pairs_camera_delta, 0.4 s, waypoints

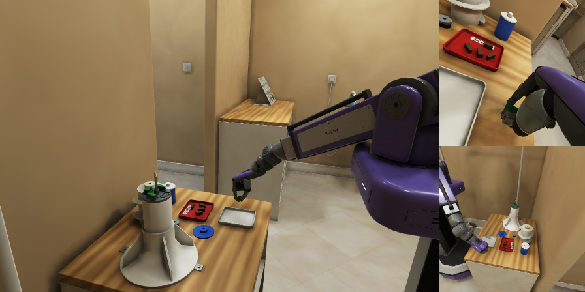R 82 214 1129, -10 98 16, -88 -16 45, 0, tips 16 38 121, 16 63 122, 6 33 77, -8 29 70, -17 31 62. Camera 584, 2 -95 -30

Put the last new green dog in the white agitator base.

position x=+4 y=-1 z=+7 rotation rx=+21.3 ry=+4.0 rz=-11.0 thumb thumb_x=+1 thumb_y=+9 thumb_z=-3 index index_x=+1 index_y=-9 index_z=-2 middle middle_x=+1 middle_y=-1 middle_z=-4 ring ring_x=+0 ring_y=-1 ring_z=-4 little little_x=+1 little_y=+0 little_z=-3
